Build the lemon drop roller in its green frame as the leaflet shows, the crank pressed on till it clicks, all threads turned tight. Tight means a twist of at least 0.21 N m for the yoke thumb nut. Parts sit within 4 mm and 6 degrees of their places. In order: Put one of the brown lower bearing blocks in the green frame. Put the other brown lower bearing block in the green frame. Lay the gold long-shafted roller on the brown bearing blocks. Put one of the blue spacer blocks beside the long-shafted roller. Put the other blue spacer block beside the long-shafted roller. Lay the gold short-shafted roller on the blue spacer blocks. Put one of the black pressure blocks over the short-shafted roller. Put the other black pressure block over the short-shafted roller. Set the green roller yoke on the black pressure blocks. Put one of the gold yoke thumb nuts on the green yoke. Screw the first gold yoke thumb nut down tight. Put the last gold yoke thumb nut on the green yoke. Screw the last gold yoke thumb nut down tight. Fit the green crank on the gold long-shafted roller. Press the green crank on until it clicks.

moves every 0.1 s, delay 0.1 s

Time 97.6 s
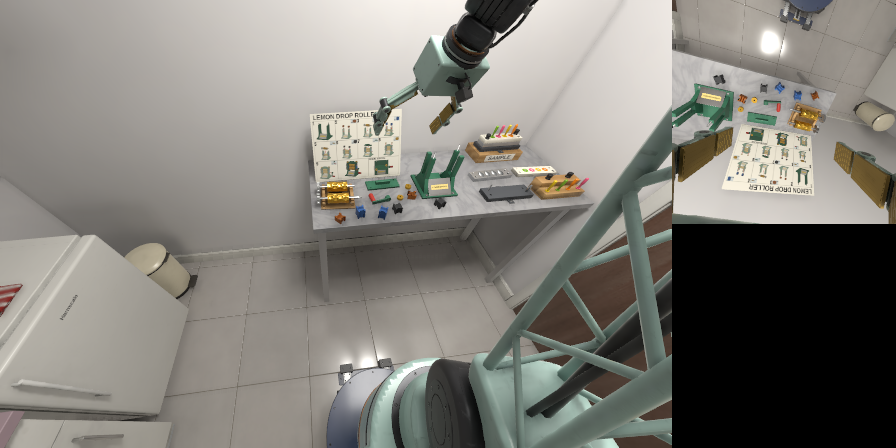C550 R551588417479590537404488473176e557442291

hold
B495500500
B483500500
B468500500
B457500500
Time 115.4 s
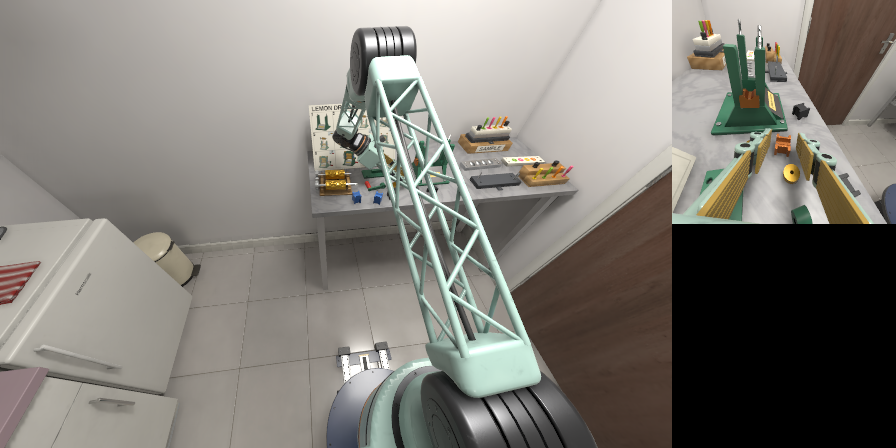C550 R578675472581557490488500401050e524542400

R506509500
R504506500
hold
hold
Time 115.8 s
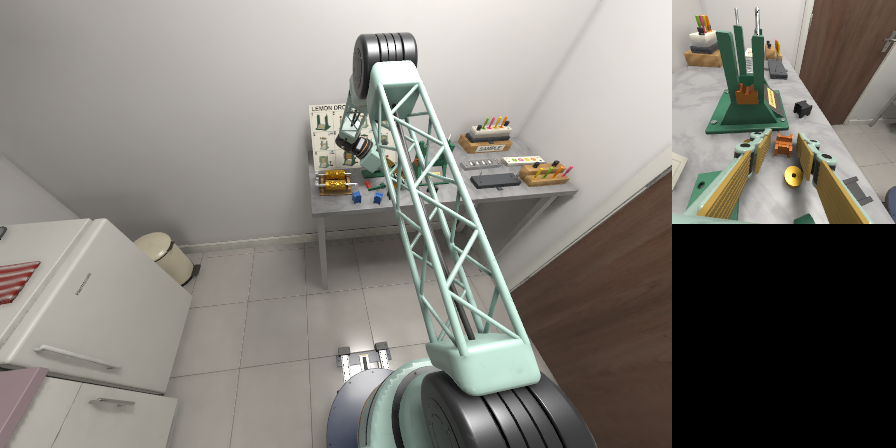C550 R580678472581557490488500401050e526544401

hold
R500500500500500500469
hold
hold
hold
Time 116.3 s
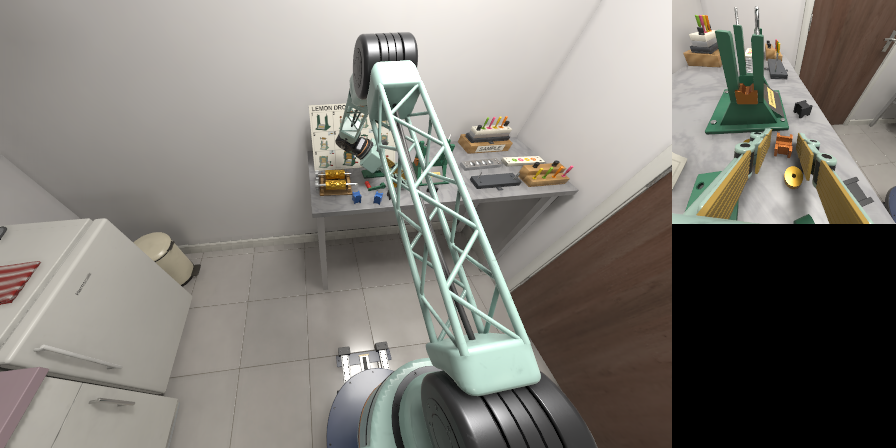C550 R580678472581557490488500401041e526543401

hold
hold
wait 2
R500494500
R501487499
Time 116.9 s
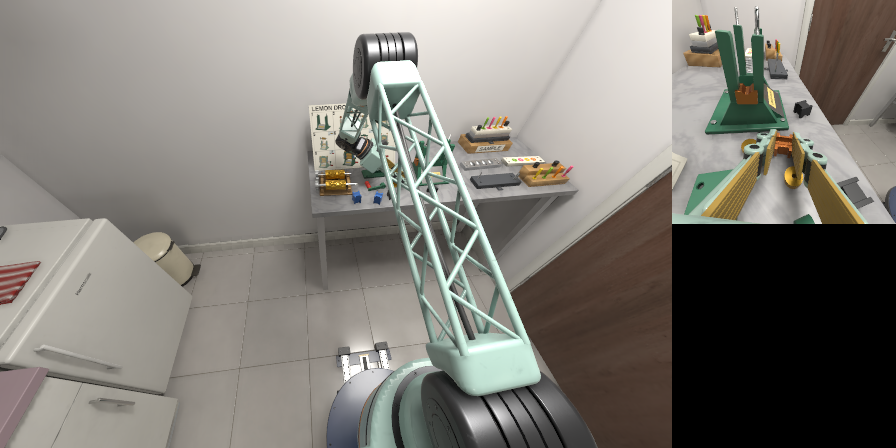C550 R580678472581557490488500401030e526543401

R504481498500498498500
R507479498500494496500
R508482498500490493500
R508486498499486491500
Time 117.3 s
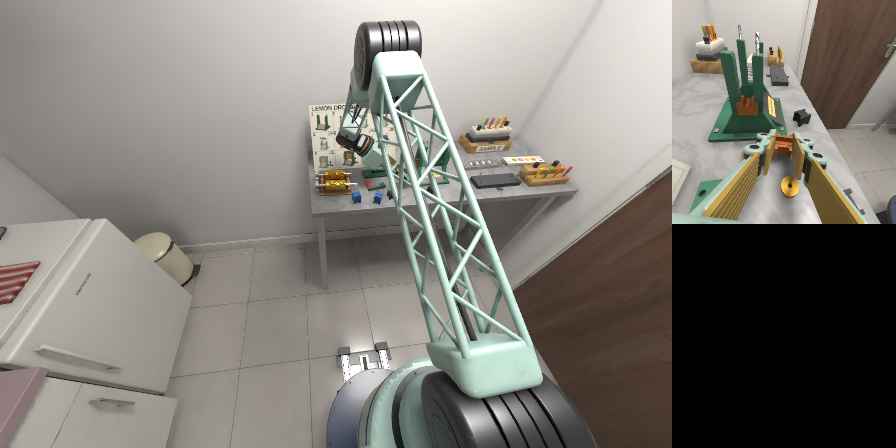C550 R583670471584554496495501400030e525535397

R510488498499484491500
R512486496499484491500
R513484496499483493500
R513483496499483495500
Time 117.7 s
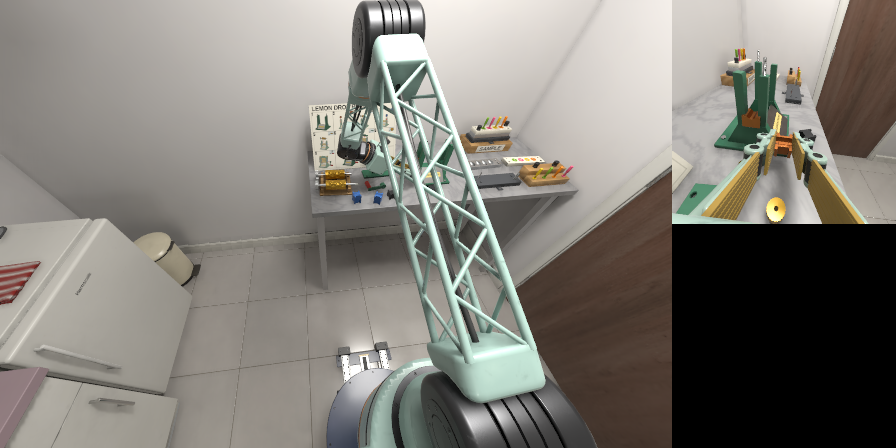C550 R587665470589543517520499402030e525527393

R514483496499483497500
R516482495499483498500
R517481495500483500500
R517481495500483502500
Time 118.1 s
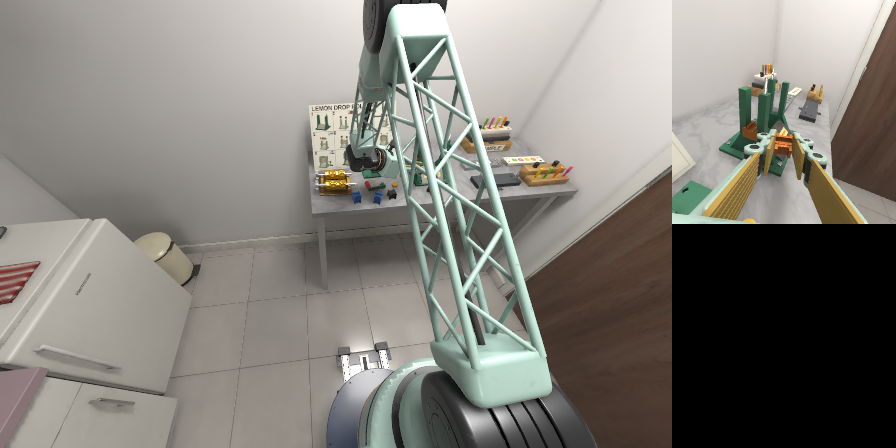C550 R594657468582539541546497411030e533514387

R518480495500483503500
R519479495500483505500
R519479496500482507500
R519479496501483508500
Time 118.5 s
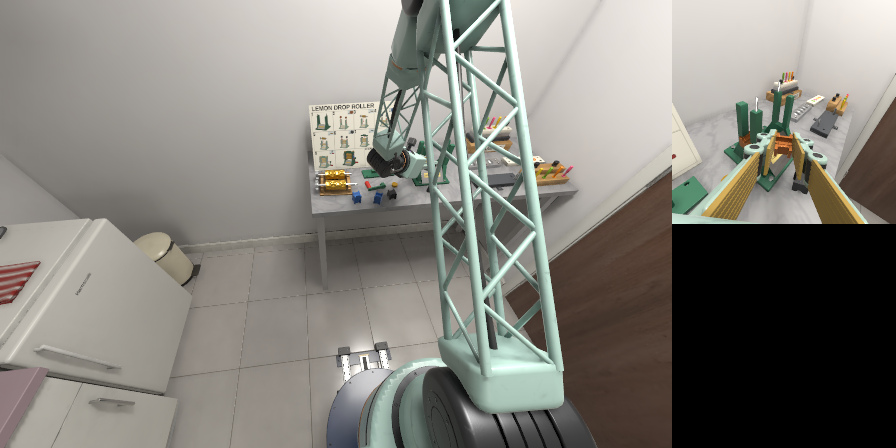C550 R600650467569542559565500424030e544502380

R518481499501483508500
R518482502501483508500
R519481505502484508500
R520480508502484507500
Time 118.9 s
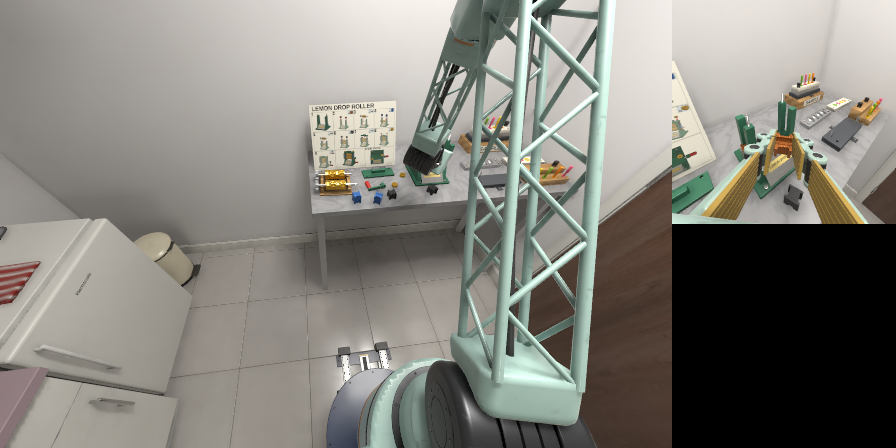C550 R609641466544548576583511445030e569486366

R520481512501484506500
R520482516501483505500
R519484518501483503500
R518486520500483501500
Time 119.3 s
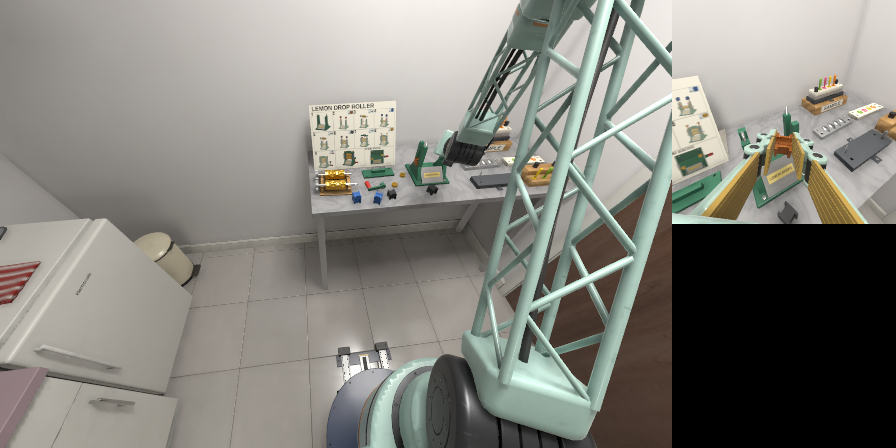C550 R615634471525550583591517462030e583482358

R516487523500483499500
R516489525499483497500
R515491526498483495500
R513492525498483493500
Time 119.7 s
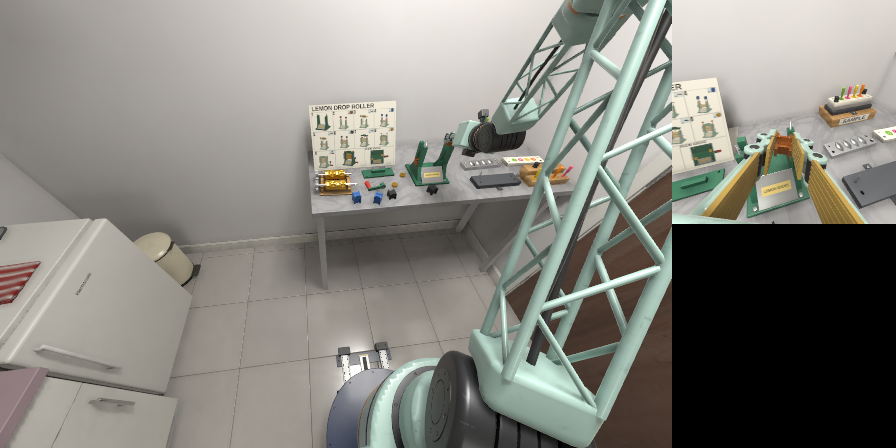C550 R622629479504552585598516486030e596483354

R512493524498485492500
R510494520498489492500
R508495516499492493500
R505495511500495495500
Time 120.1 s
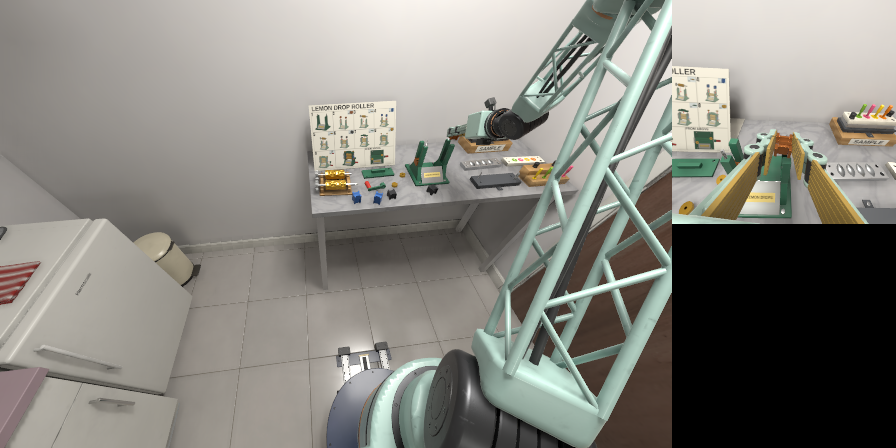C550 R627627489491557582600504509030e603486355

R504497507500498497500
hold
hold
hold
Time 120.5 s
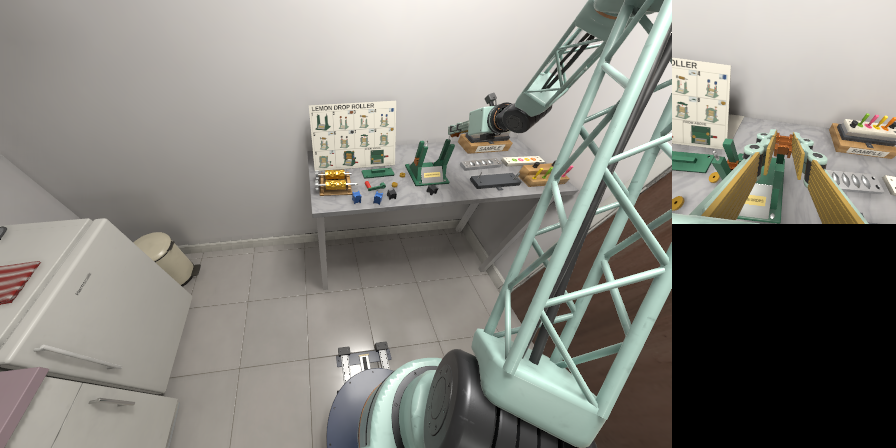C550 R628626491490558581599500512030e603487355

hold
R500500501500499500500
hold
hold
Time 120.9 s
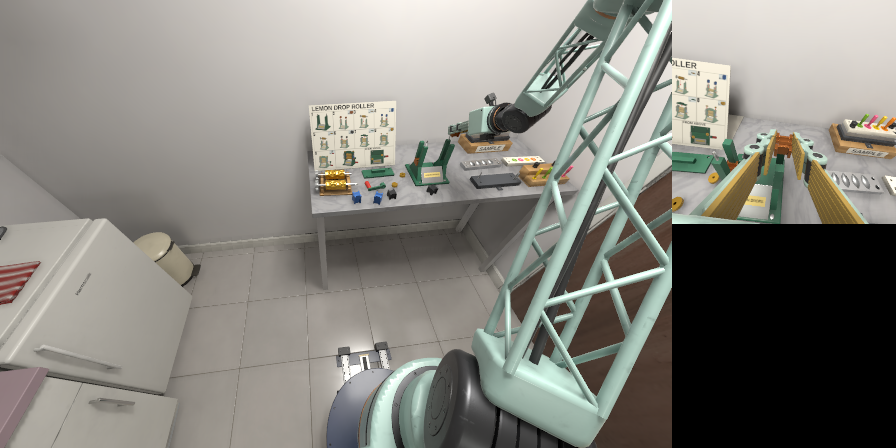C550 R628626492490558581599500513030e603487355

R500499499
R500500499
R500504500
R500509500
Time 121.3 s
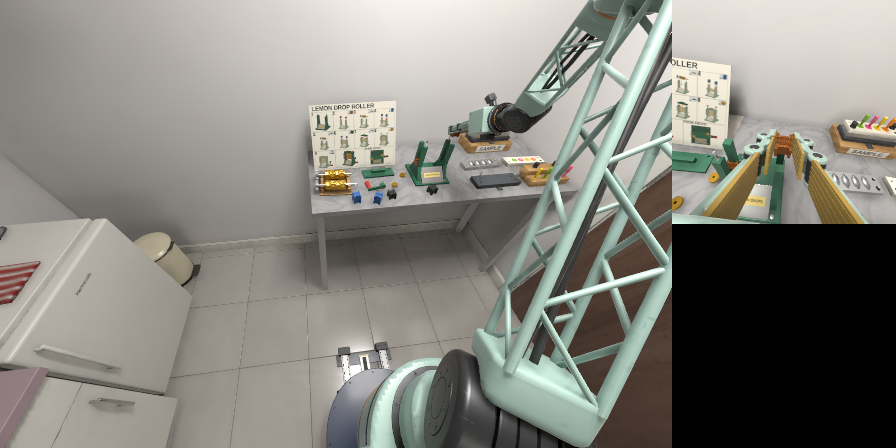C550 R628626492490558581599500513030e604487356

R500516501500499500500
R500520500
R501520500
R500518500
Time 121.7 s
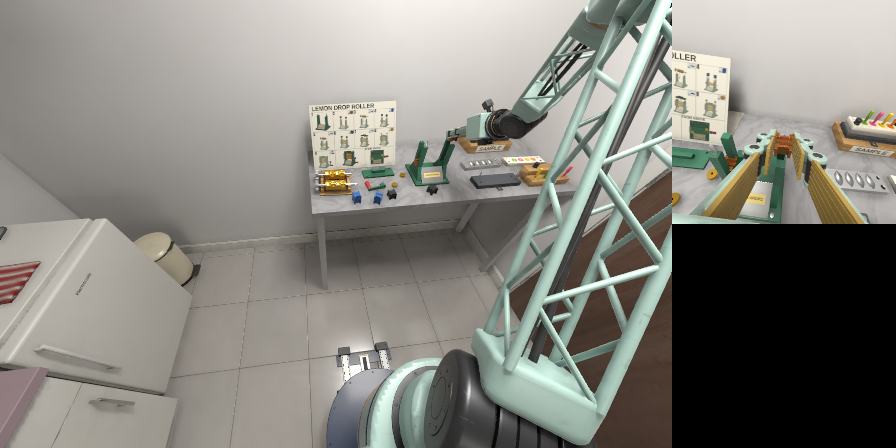C550 R628634492489558581599500514030e606492359

R500524500
R500532500
R500536500
R500536500
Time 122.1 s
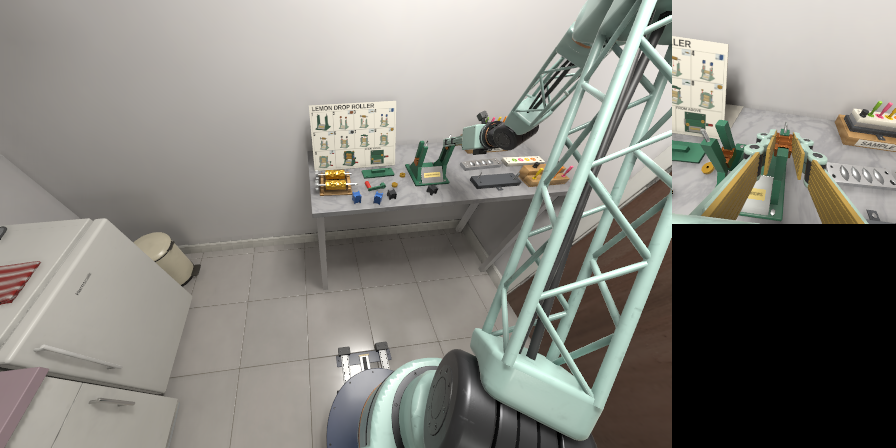C550 R628646492489558581599500514030e609500365

R500534500
R500530500
R500519500
R500511500
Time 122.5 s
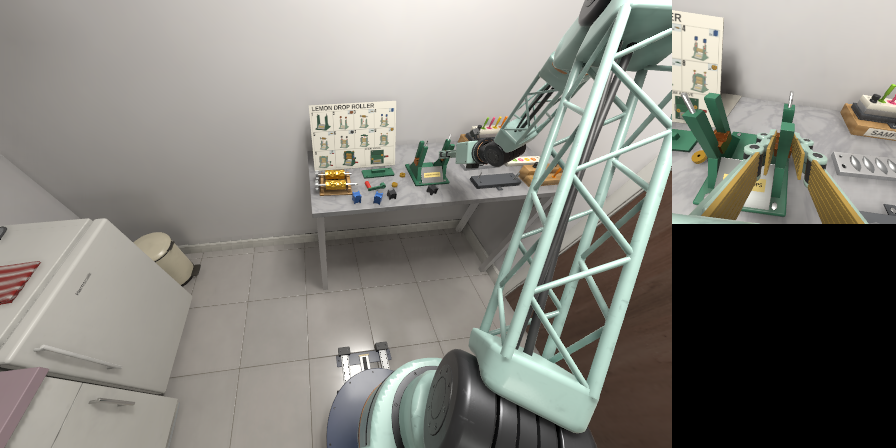C550 R628659492489557581599500514030e612509371

hold
hold
R499501500499499500512
R500501500500500500500
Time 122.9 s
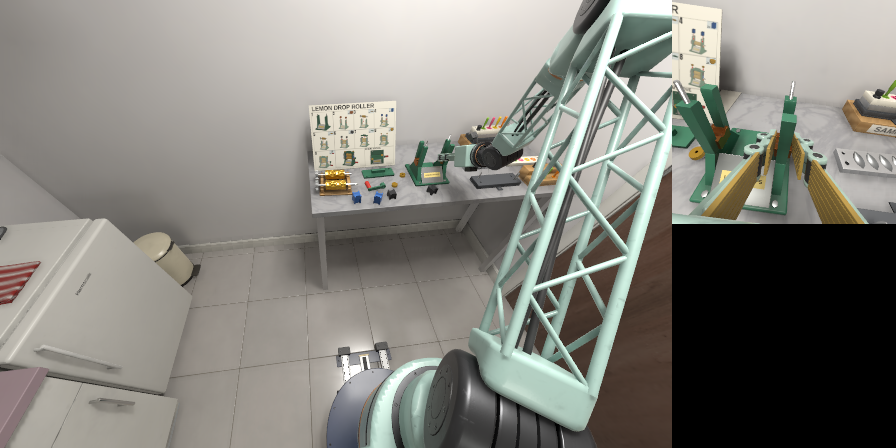C550 R628661492488558580599500514030e612509371

hold
hold
hold
hold
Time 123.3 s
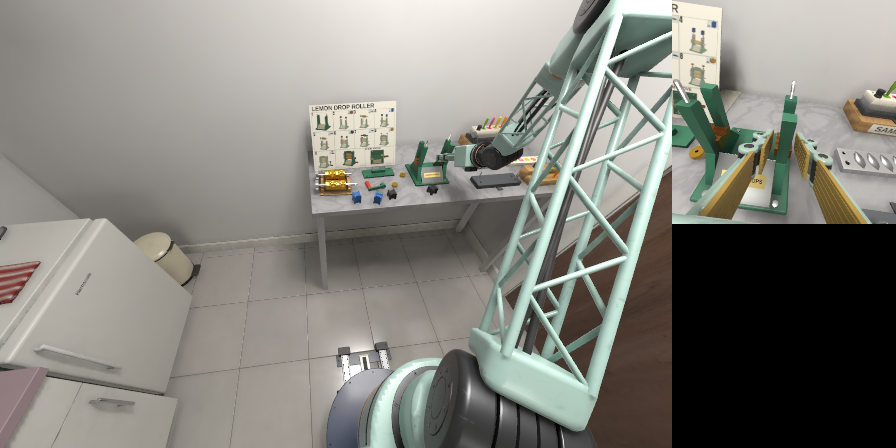C550 R628661492489558581599500514042e612509371

R501495493500500500514
R502490485
R503482473
R502479466
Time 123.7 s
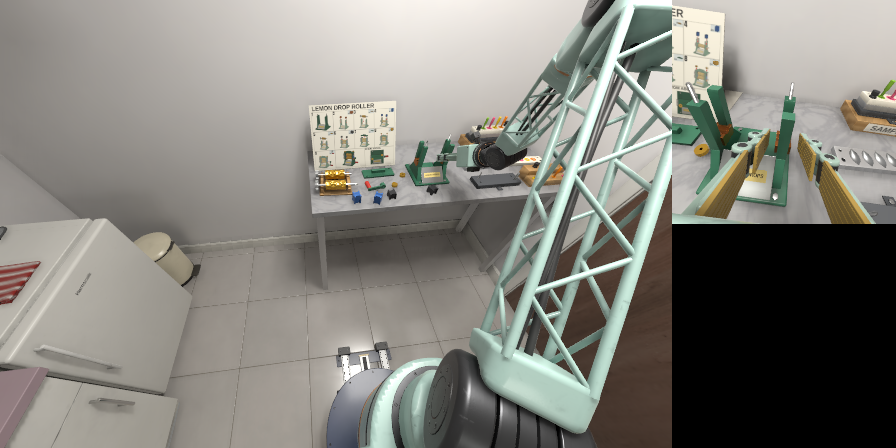C550 R629657485489558581599500514056e612504367

R495479465499498498500
R484485469497497495500
R468495476494495491500
R455500481491492488500
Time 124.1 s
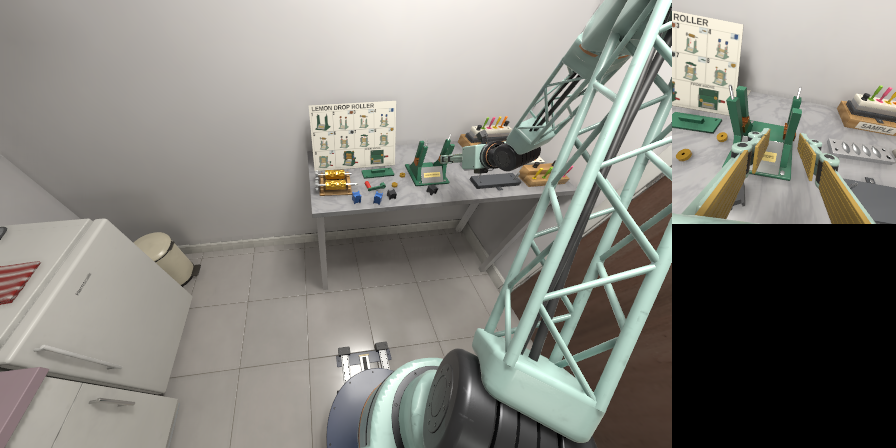C549 R622650472491561579598493517056e607492360

R449504484490490486500
R449504484490489486500
R449503485490489487500
R450504485490488488500
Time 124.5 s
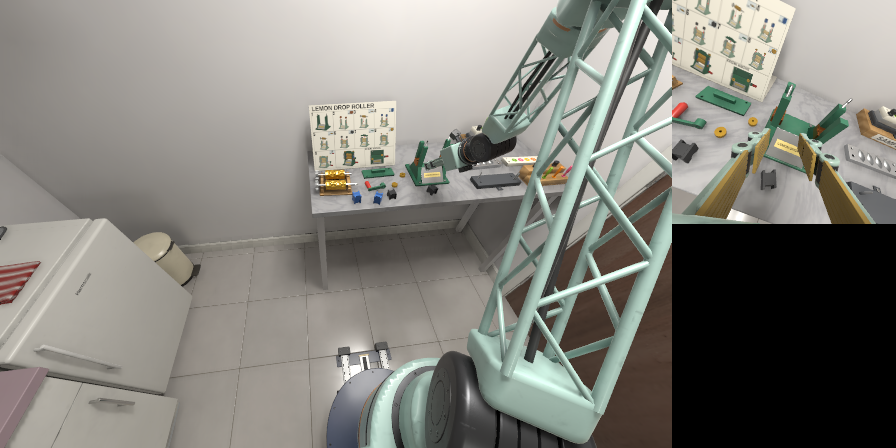C550 R604651466493571570592478531056e594486359

R450504484491488488500
R451504485491487489500
R450503486491487489500
R451504487491487490500
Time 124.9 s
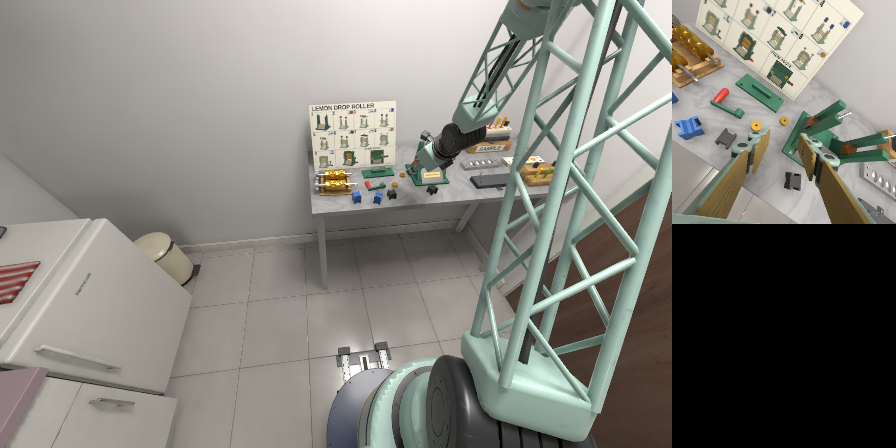C550 R580653458496581559578466552056e573479357

R450504489492486491500
R452503491493486492500
R451504493493486492500
R450505495494485491500
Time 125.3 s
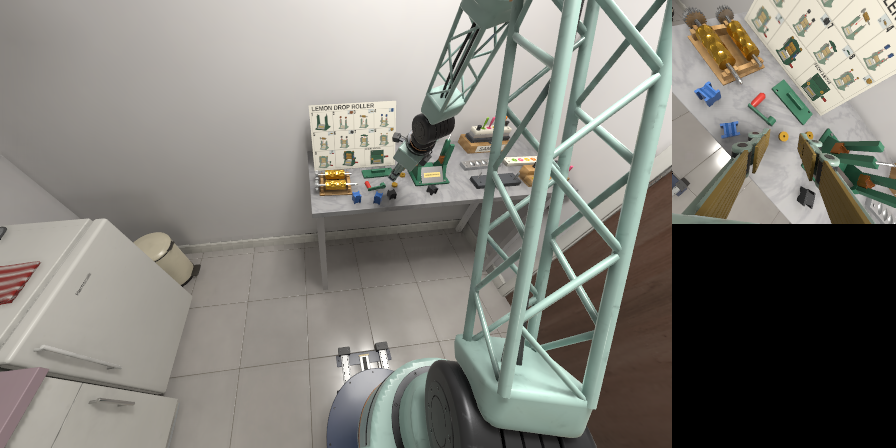C550 R562654454497586551563462568056e562477356

R449505498494485491500
R448505499494485492500
R447506500494485492500
R447506500494485493500
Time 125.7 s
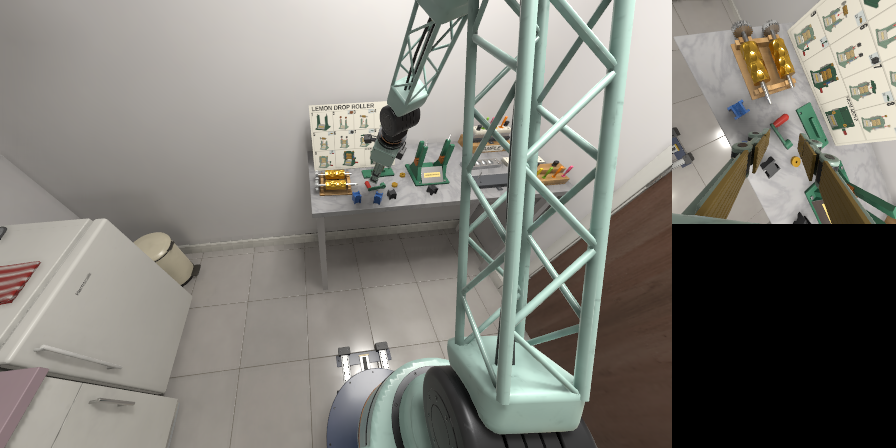C550 R538655454499591541537462585056e543478357

R447506500494484494500
R446505500494484495500
R447505502494484495500
R449504502495485496500
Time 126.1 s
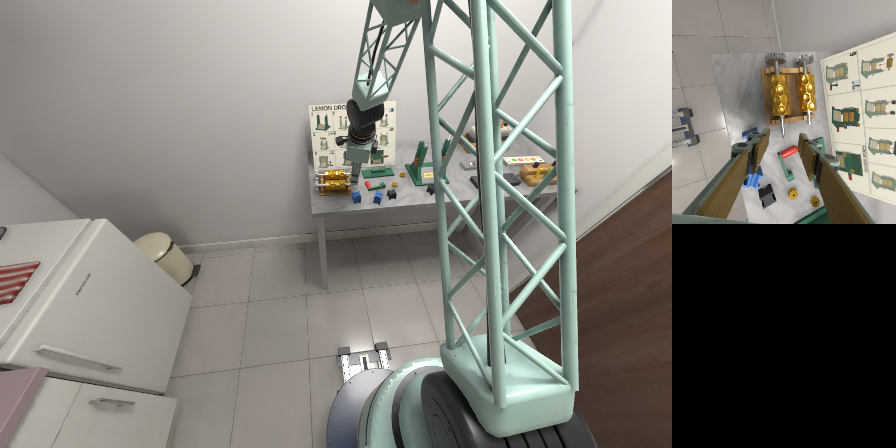C550 R515657455500595532512468594056e529482360

R457503502496487498500
R465502502496490499500
R477501501497493500500
R486501500499496501500
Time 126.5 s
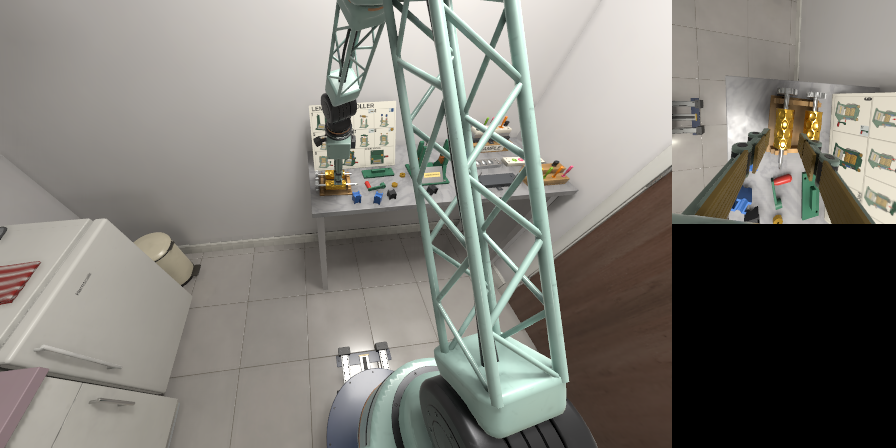C550 R500658455500596526497474596056e521485361

R495500500500498501500
hold
hold
R500499500
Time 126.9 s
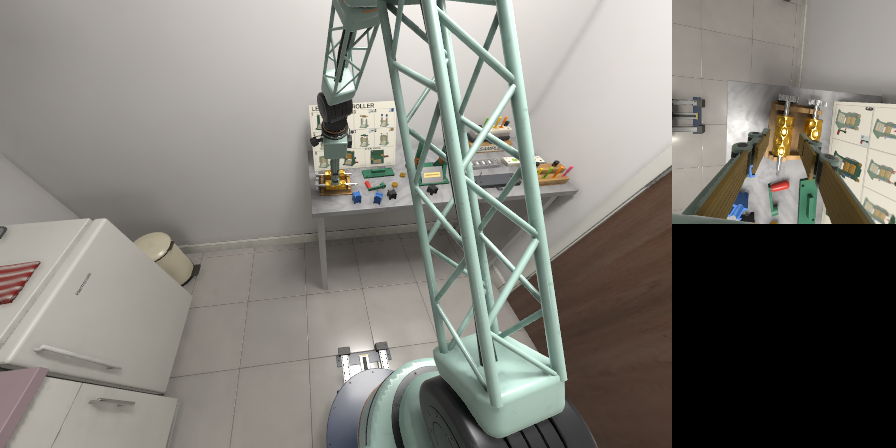C550 R498658455499597526494474596056e520486361

hold
hold
R500505501
R500511502
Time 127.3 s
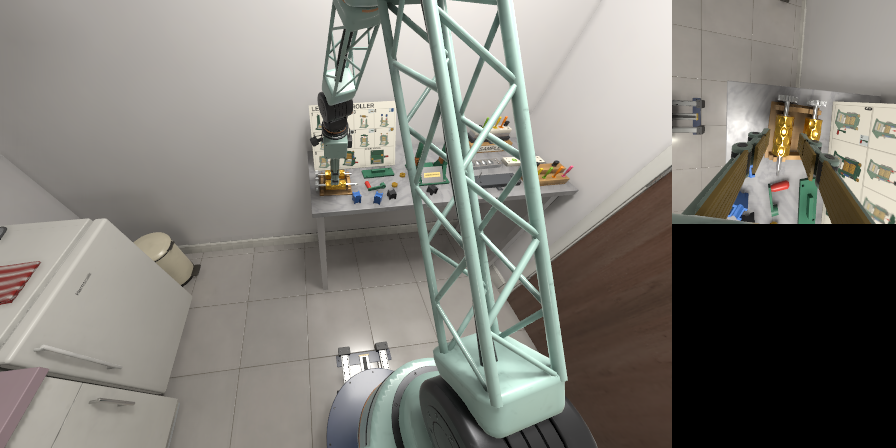C549 R498659455499597526495474596056e520486362

R500520504
R500524506
R499526507
R499522506
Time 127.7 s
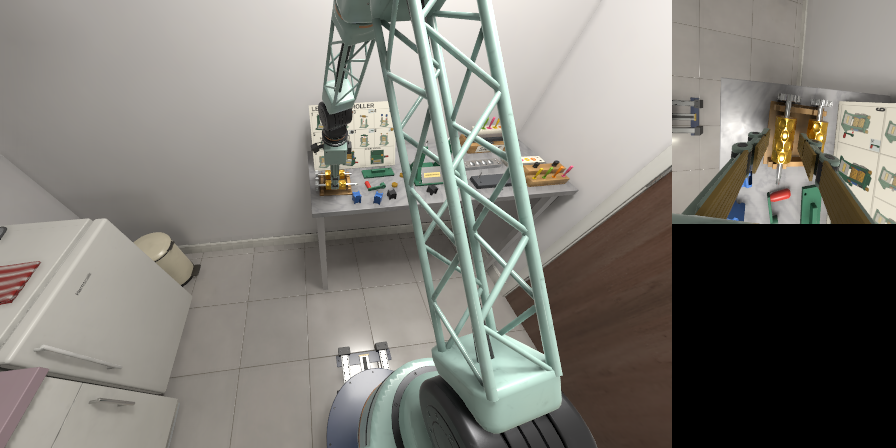C550 R498667457499597525495475597056e519490366

R500515504
R500509503
R500504501
hold
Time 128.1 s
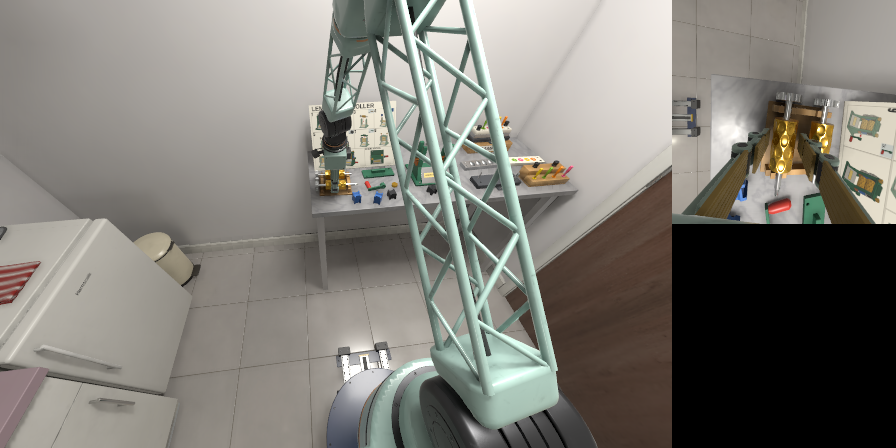C550 R497673459499597526495474596056e518496371

hold
R500500500500500500477
R500500500
hold
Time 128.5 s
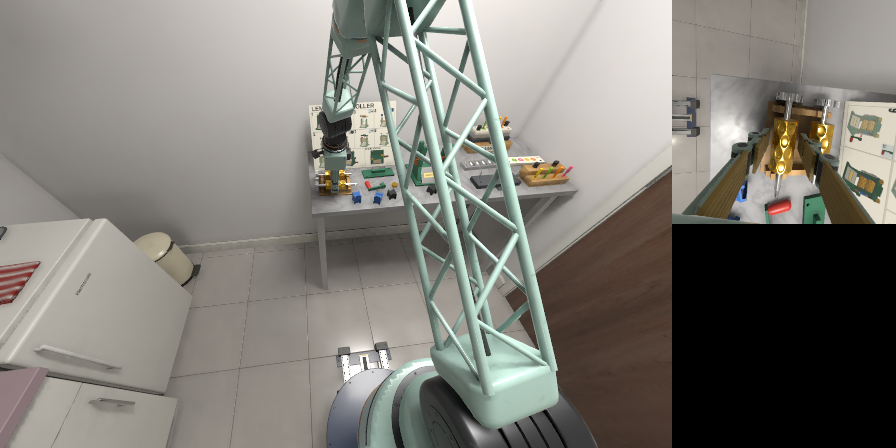C550 R497673459499597526495474596048e518496371

hold
hold
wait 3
R500493500
R501485500
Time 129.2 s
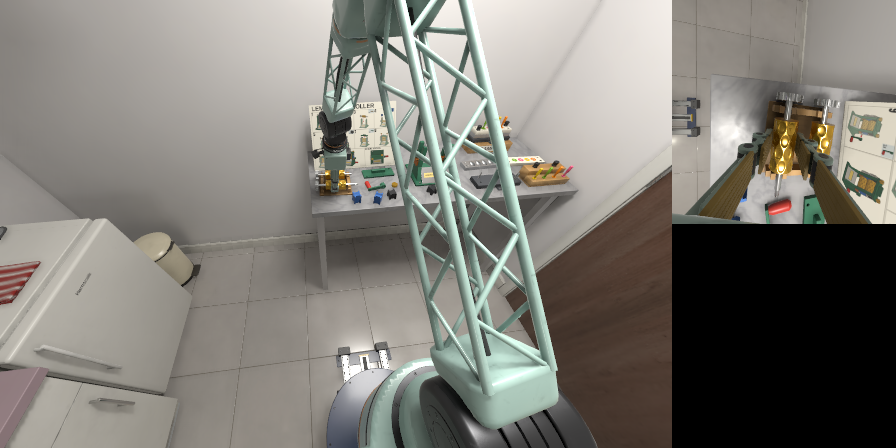C550 R497673459499597525495474597043e518496370

R504472501
R509463503
R524460506500499500500
R539465510
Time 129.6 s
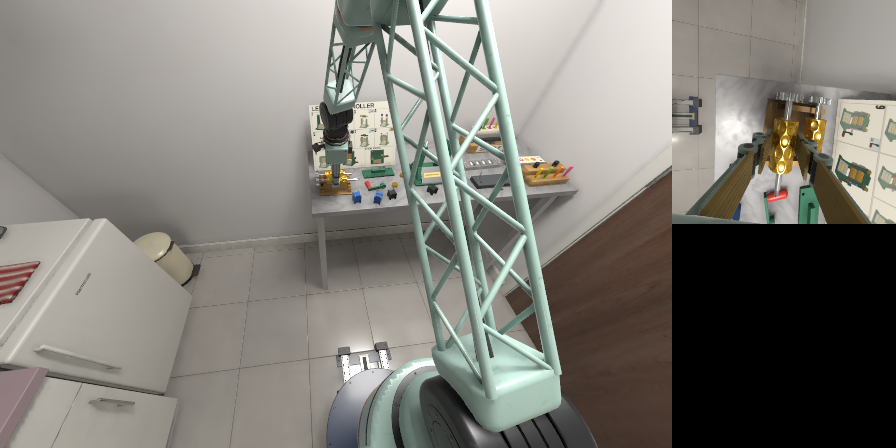C550 R499665459499597525494475597043e520491366

R548470513500500500500
R549472513
R548472513
R548472512
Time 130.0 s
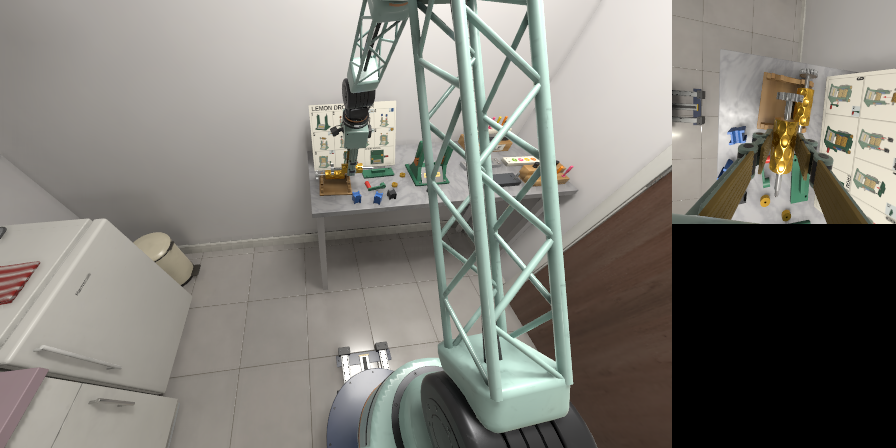C550 R520651465499597524493476597043e536484363

R548472513501500498500
R548472513
R548472513
R548472512502501499500
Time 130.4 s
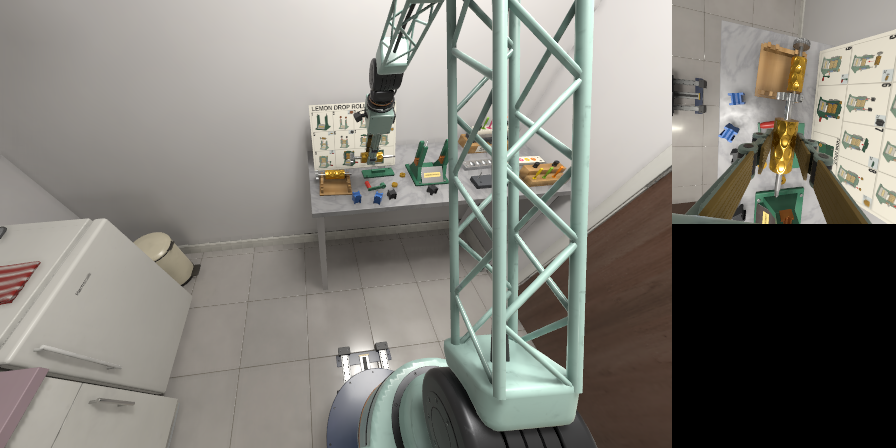C550 R541641471500597524493477597043e548481361

R548472512503500499500
R548472512
R548473513502500499500
R547474513502499499500
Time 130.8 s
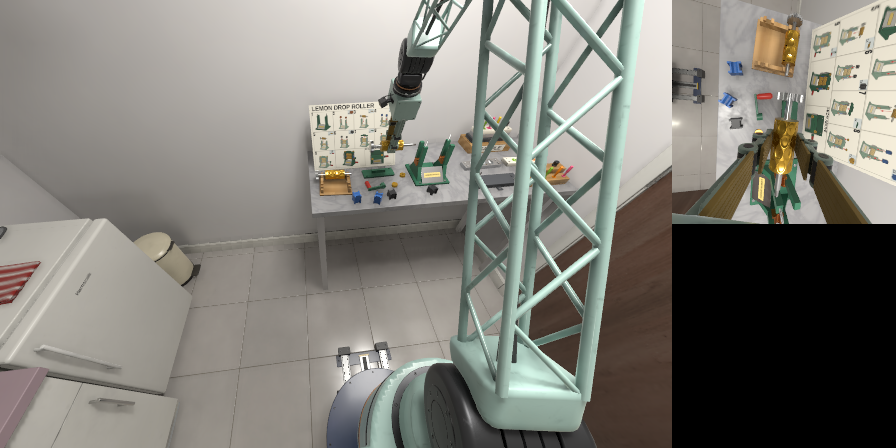C550 R562631477500597525492475596043e559480359

R548474513503499499500
R549476512502498500500
R550482512502498500500
R551490514501498500500
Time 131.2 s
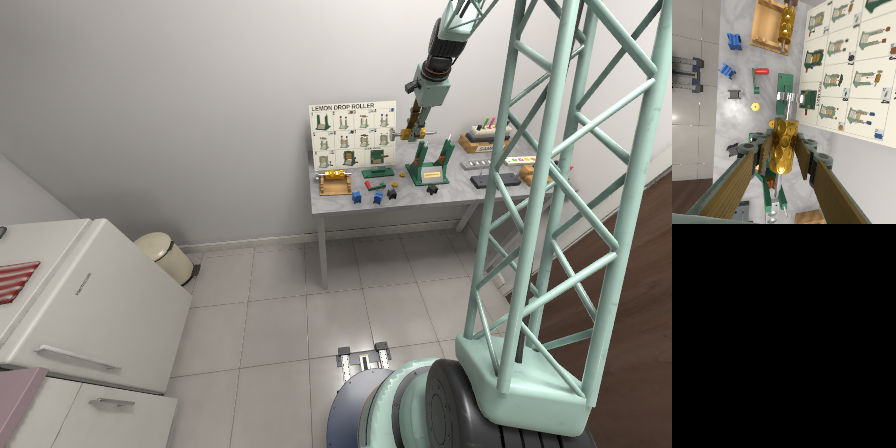C550 R583621482498596526490474596043e570481360

R550500513
R547507512501499499500
R539511510501499500500
R529511507
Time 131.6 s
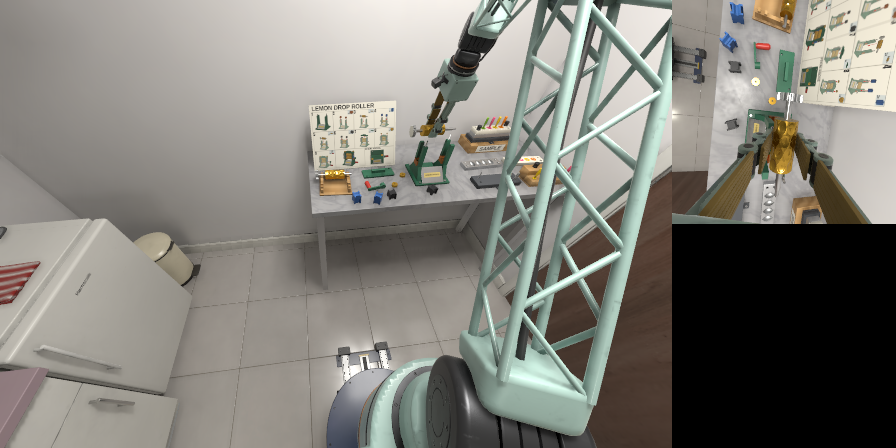C550 R604624488496597526487474596043e582489365

R519509504501499499500
R510504502501499499500
R504499500
hold
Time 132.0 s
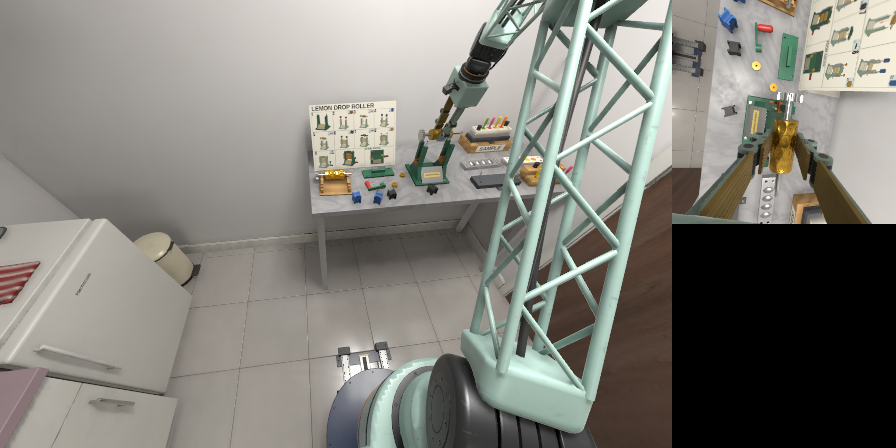C550 R611628490496597526486474595043e586493368

R499495499
hold
hold
hold
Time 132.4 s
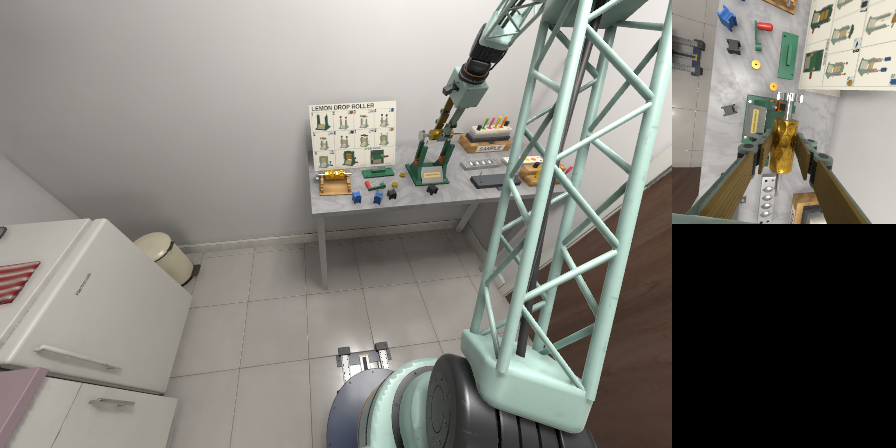C550 R611629491496597526486474596043e586493368

hold
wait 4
R500500499
R499506499500501500500
R499514499
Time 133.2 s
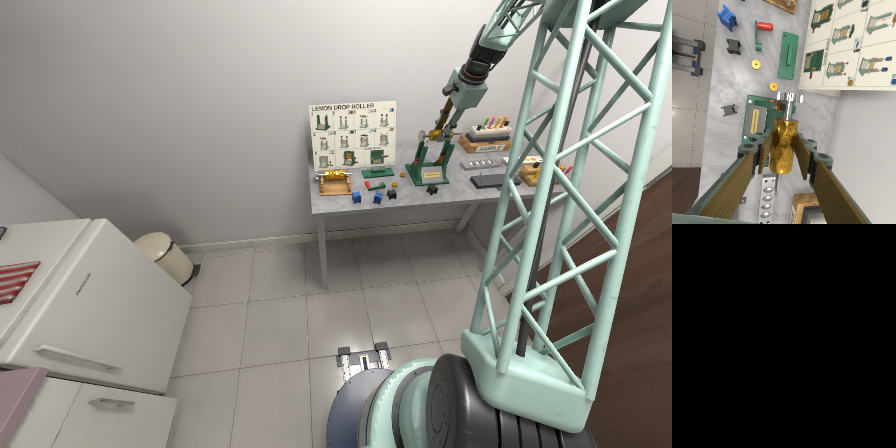C550 R611631491496597526487474596043e586493368

R499518499500501500500
R500518499
R500517498
R500522498
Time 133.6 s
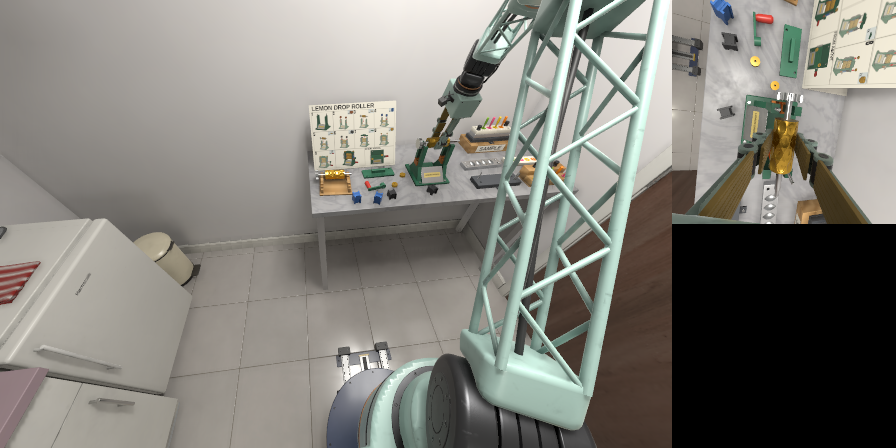C550 R611640490497597526487474596043e586497372

R500529499
R500533499
R500530498
R500519499
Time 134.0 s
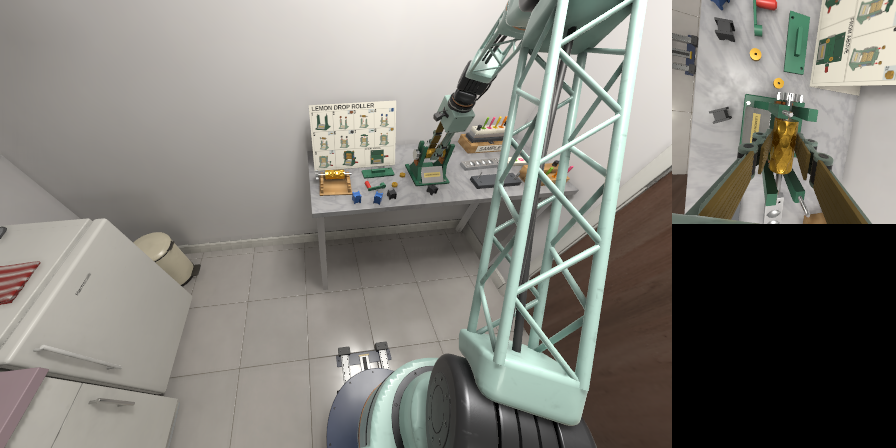C550 R611655490497597526487474596043e588504377

R500508499
hold
R499496499
hold
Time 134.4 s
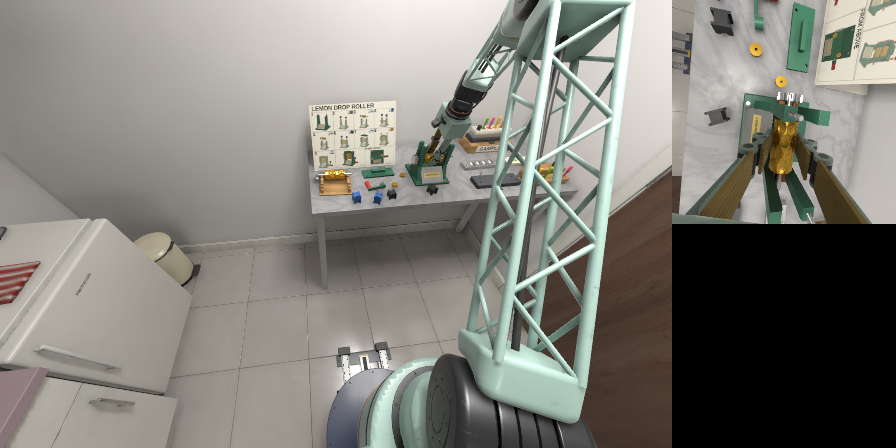C550 R611658490497597526487474596043e588506378

R500496499
R500500499500500500510
R500500500500500500509
hold
R500500499
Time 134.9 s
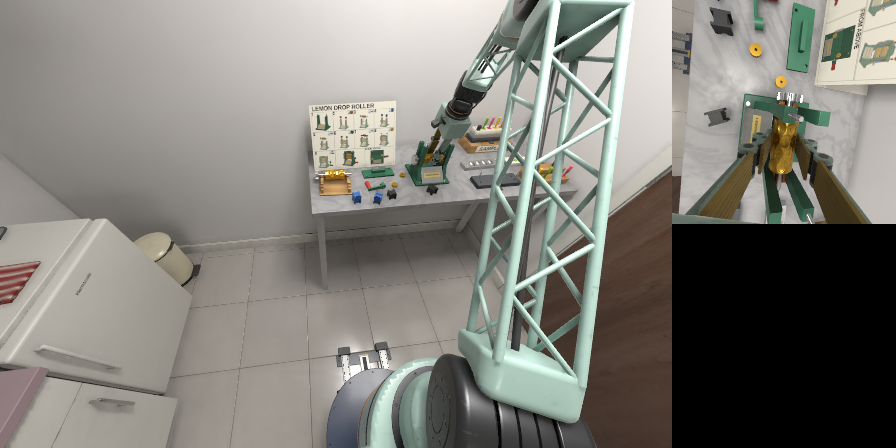C550 R611658491497597526487474596052e588506378

hold
hold
hold
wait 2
R500492498
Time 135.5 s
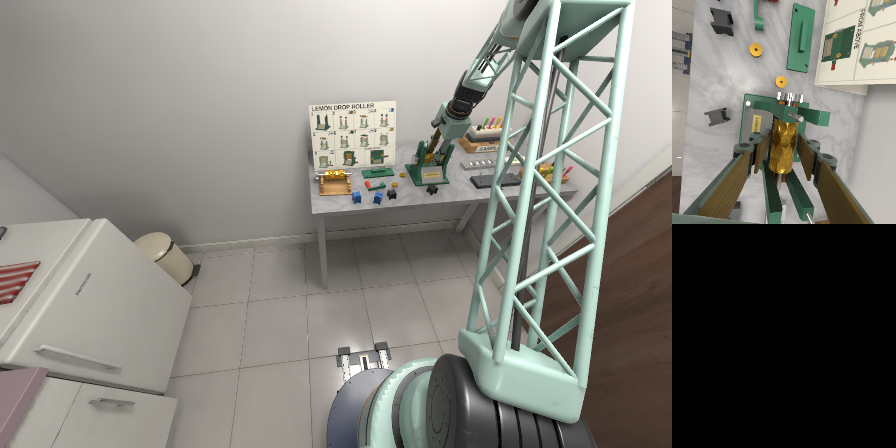C550 R611658491497597526487474596052e588506378

R501482495
R501467492
R501458492
R501452491
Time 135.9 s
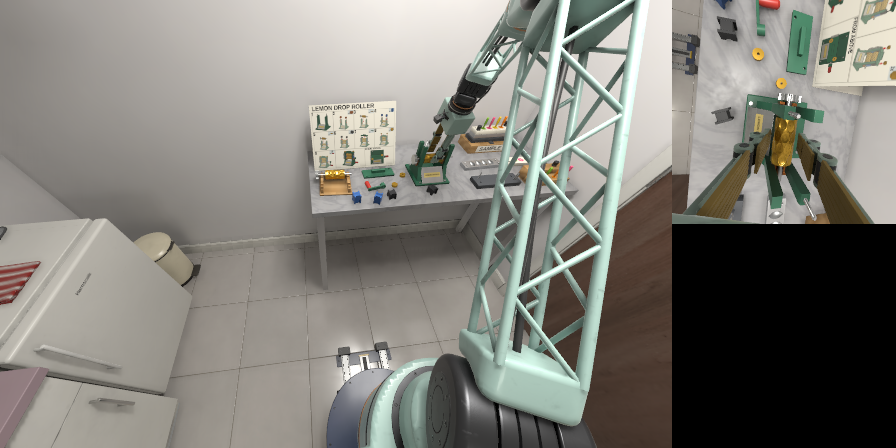C550 R611649488497596526487473596052e587498372

R500453489
R494463484501504500500
R488474478503510500500
R480487472504514500500
